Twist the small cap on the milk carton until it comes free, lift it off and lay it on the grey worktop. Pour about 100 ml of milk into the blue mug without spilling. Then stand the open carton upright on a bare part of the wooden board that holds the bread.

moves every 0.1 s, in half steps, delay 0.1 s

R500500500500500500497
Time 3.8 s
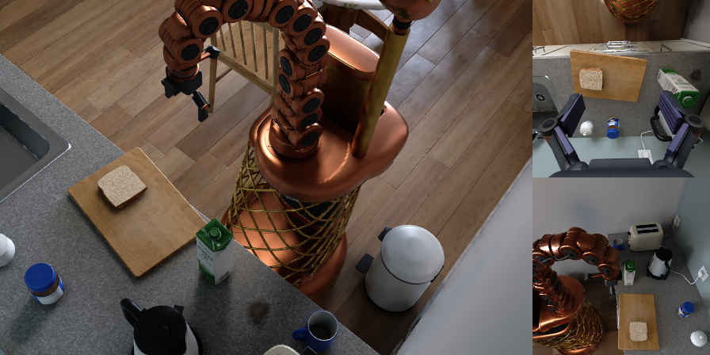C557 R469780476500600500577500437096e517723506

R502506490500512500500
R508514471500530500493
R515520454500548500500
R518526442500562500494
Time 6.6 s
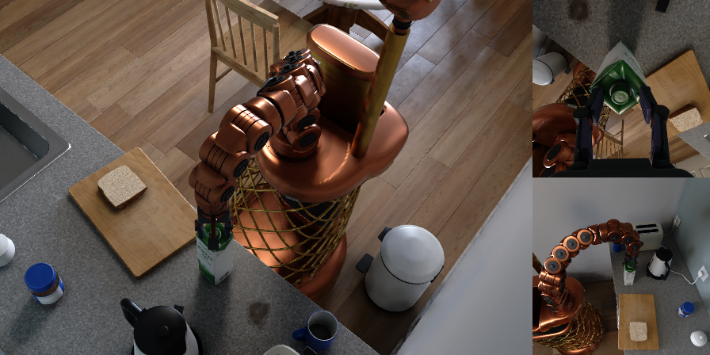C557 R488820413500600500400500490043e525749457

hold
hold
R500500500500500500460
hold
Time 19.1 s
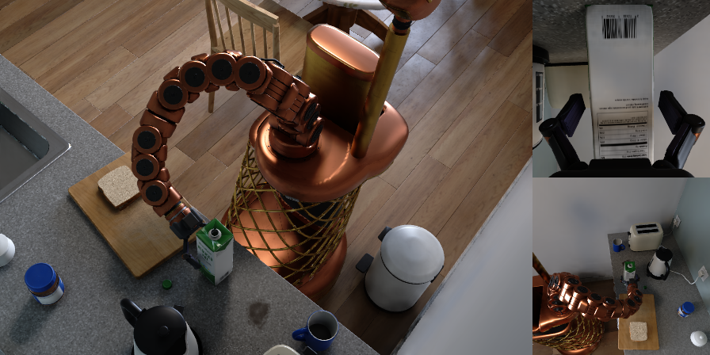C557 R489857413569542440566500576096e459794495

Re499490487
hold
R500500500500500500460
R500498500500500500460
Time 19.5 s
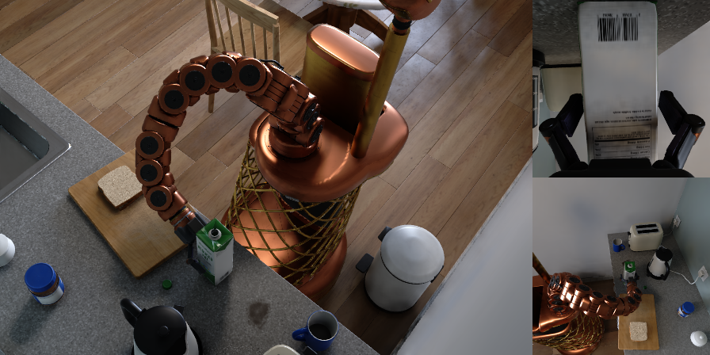C557 R490858412568542440566500575096e459793493

R500500500500500500460
R500500500500500500460
R500500500500500500460
R500500500500500500467
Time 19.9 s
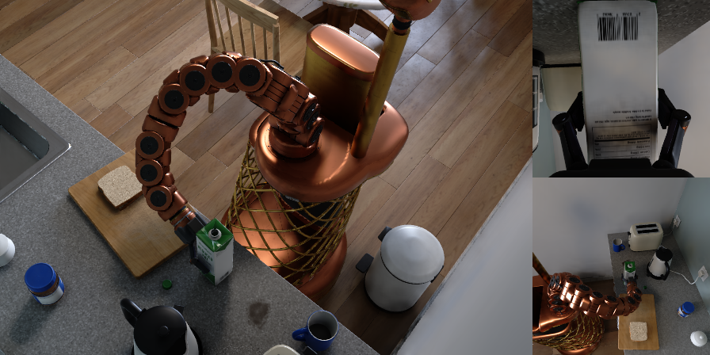C557 R490858412568542440566500575072e459793493

hold
hold
hold
hold
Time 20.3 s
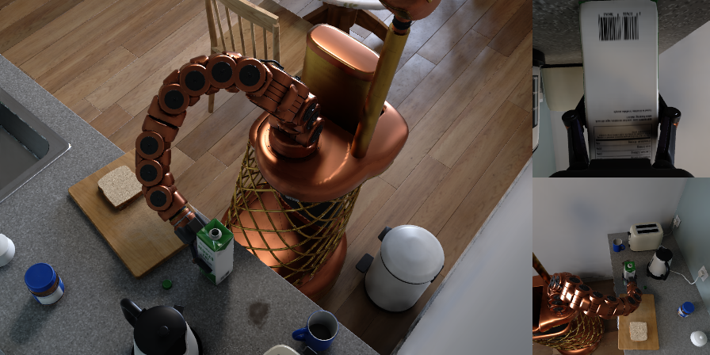C557 R490858411568542440566500575068e459793493

hold
hold
R500492500
R500482500
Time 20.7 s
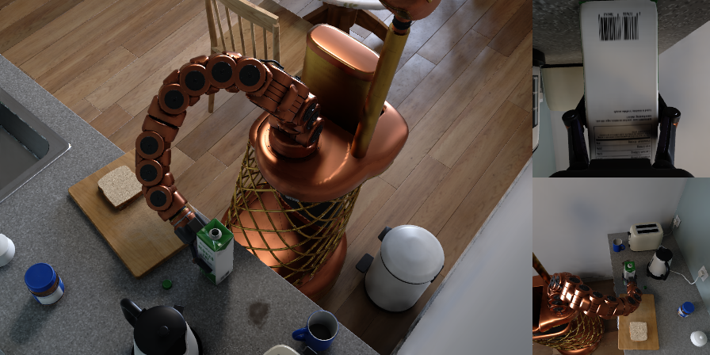C557 R490858412568542440566500575067e459792493

R500474500
R500472500
R499478502
hold
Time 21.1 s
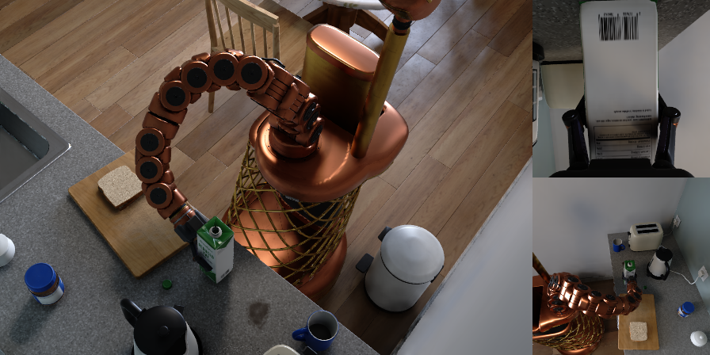C557 R491854411568542440566500575067e460789494

hold
hold
R515498496504500498500
R533498494506500495500
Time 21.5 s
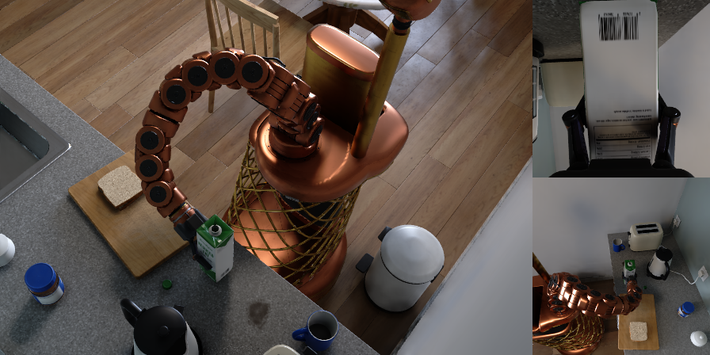C557 R491853411568542440566500575067e460789493

R550498491511498491500
R560498491512498489500
R575500486516498487500
R586498484519498484500
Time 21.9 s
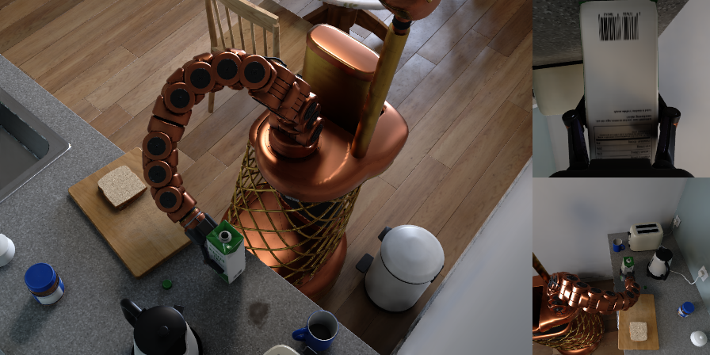C557 R502854409572542444565489575067e464788488

R596498481521498483500
R599500481523498482500
R603500481523496482500e539498440
R606498481523496482500e542502439
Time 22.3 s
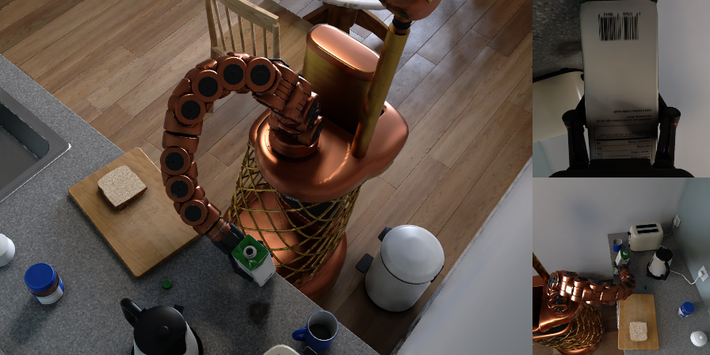C557 R522855405578541452561469573067e471788477

R606498481523498482500e545500441
R603498481523500482500e545506441
R601500480523498482500e547512440
R604500480521498480500e549516439
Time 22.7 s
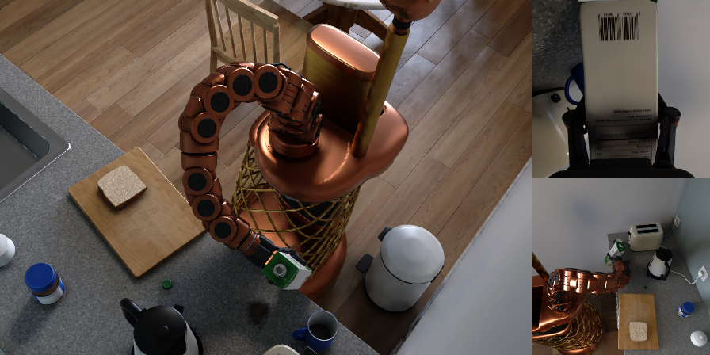C557 R545855400584538460554450567067e480789464

R604500480521498480500
R603498481524498480500
R599500483526498479500
R592498486528500478500
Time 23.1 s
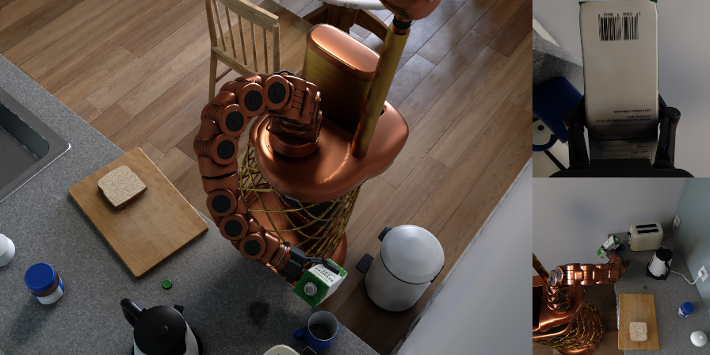C557 R567856396589532468545432558067e492794451

R569496492529500476500
R546496497528500478500
R523498502525500478500
R513498506523500482500
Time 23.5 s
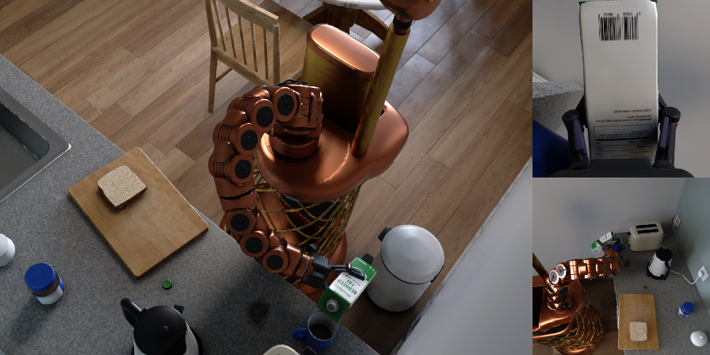C557 R580856394594523474532415542067e498799443

R505496506517500485500
R504496505514500490500
R501496503509500494500
hold
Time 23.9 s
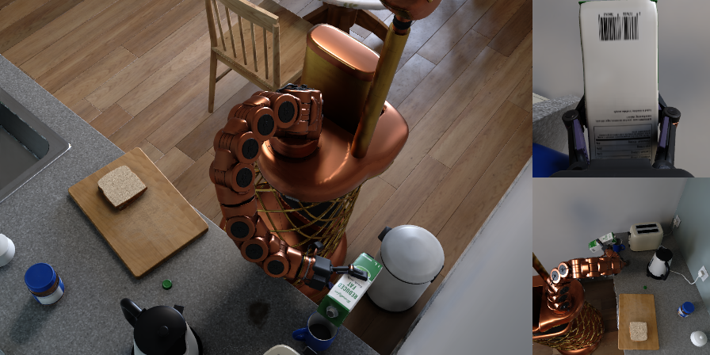C557 R581857395596517476524408531067e498801442

hold
hold
hold
hold
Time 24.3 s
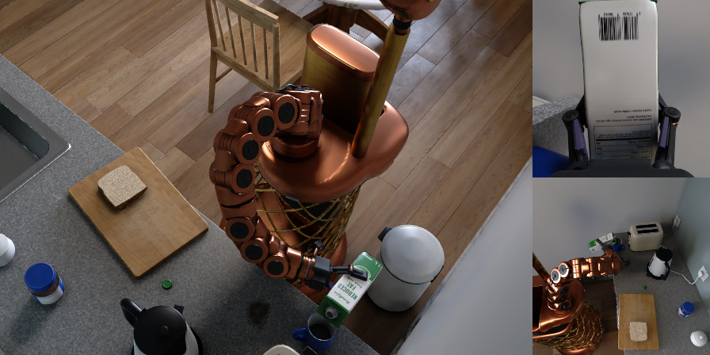C557 R581856395596516477523408531067e498801442

R500498500
hold
hold
hold
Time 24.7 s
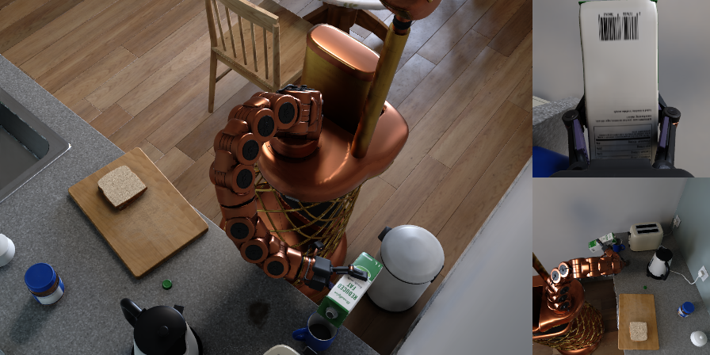C557 R582857395596516477523408531067e498801442

hold
hold
hold
hold
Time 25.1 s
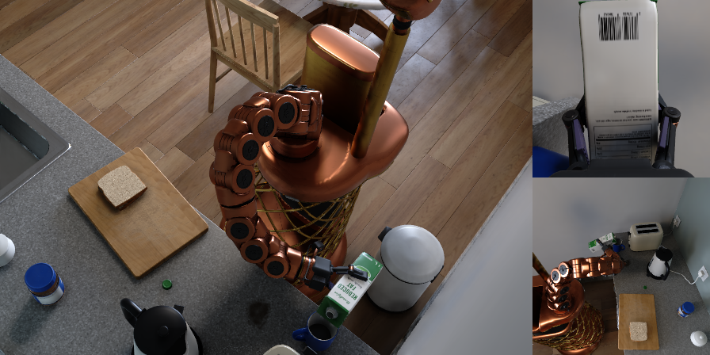C557 R582857395596516477523408531067e498801442

hold
hold
R501486503510500492500
R502476504520500485500
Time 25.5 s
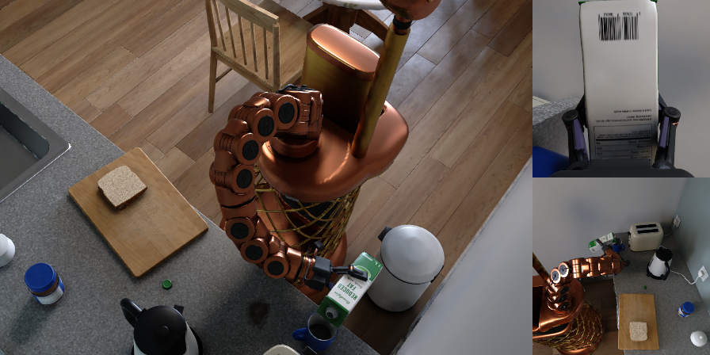C557 R582856395596516477523407530067e498801442

R503470507524500480500
R503470507523500482500
R503478507519500486500
R504484505512500489500
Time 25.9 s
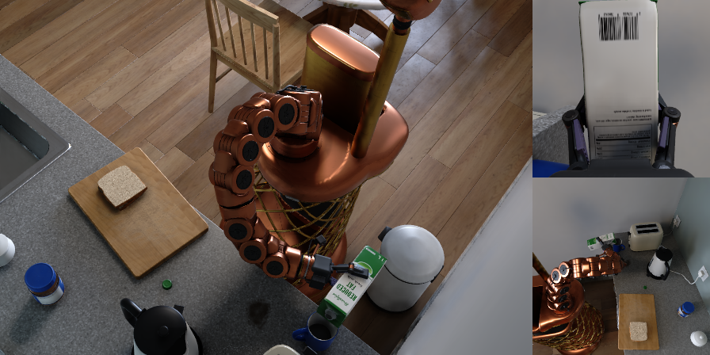C557 R582851396597508478511401513067e497801441

R502490504
hold
hold
hold
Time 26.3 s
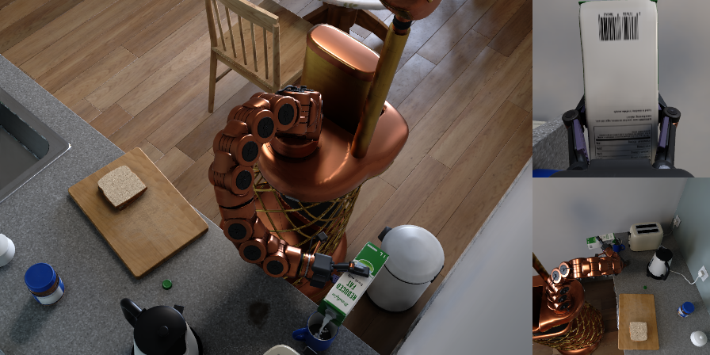C557 R583850397598505479507401510067e497802441

hold
hold
hold
hold
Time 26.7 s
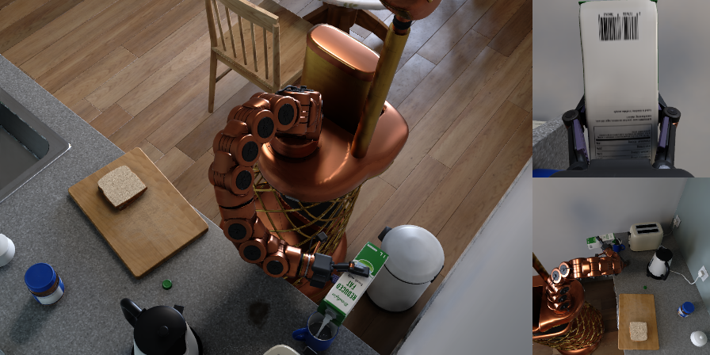C557 R583850397598505479507401510067e497802441

hold
hold
hold
hold
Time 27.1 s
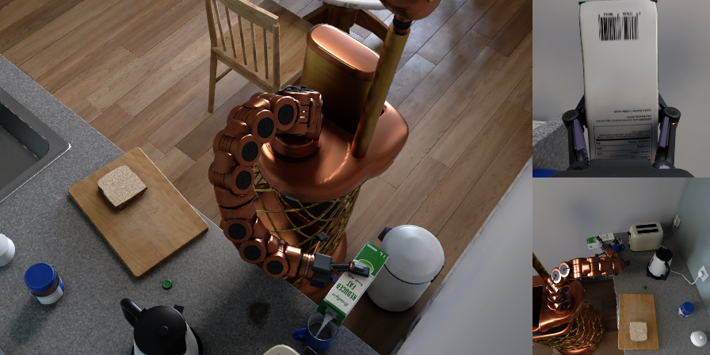C557 R583850397598505479507401510067e497802441

hold
hold
hold
hold
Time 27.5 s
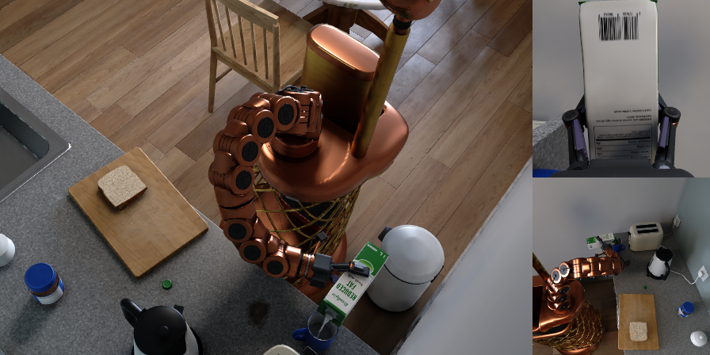C557 R583850397598505479507401510067e497802441

hold
hold
hold
hold
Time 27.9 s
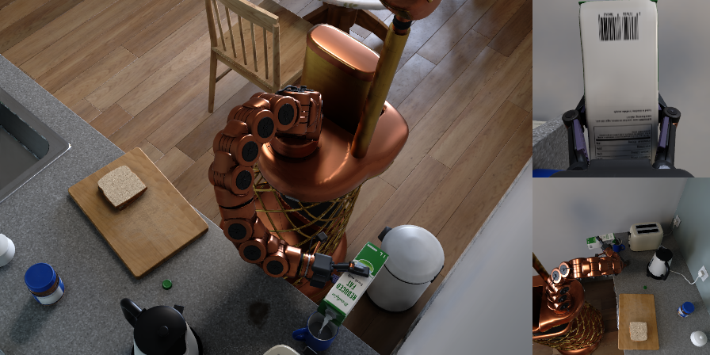C557 R583850397598505479507401510067e497802441

hold
hold
hold
hold
